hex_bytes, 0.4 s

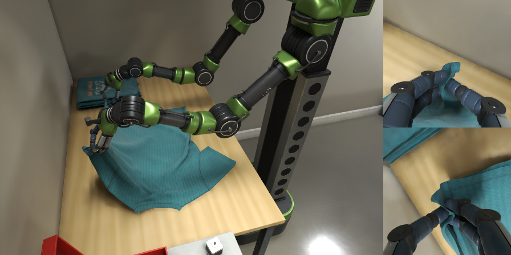R -420 785 1148, -40 90 -16, 91 40 -5, 0, tips 0 -5 144, 12 5 147, -12 4 145. L -338 664 684, -54 81 -22, -55 -15 82, 0, tips 0 5 144, 12 -7 147, -12 -8 145. Base. Camera 1716, 1 64 77, 100 -1 0

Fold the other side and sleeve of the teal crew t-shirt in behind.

7EF8417F48197FF7FCFFF80080080080080080080080080079878D7A67E6863800FFF800800800800800800800800800800800800
